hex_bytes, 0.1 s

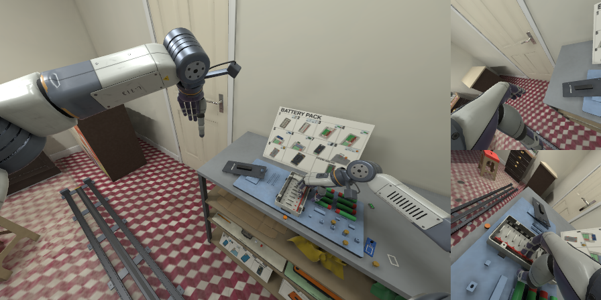R 341 522 395, 0 100 0, -80 0 61, 31, tips 14 24 124, 24 70 126, 6 70 125, -10 40 66, -22 39 59. L -83 219 446, 0 100 0, 23 0 -97, 96, tips 15 12 123, 21 -106 124, 4 -106 125, -13 -107 122, -28 -104 102. Base. Camera 560, 0 58 81, 100 0 0

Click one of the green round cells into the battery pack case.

80580C7FF800800800AF2800800800800800800800800800800800800800800800800800800800800800000800800800800800800800800800800800800800800800800800800
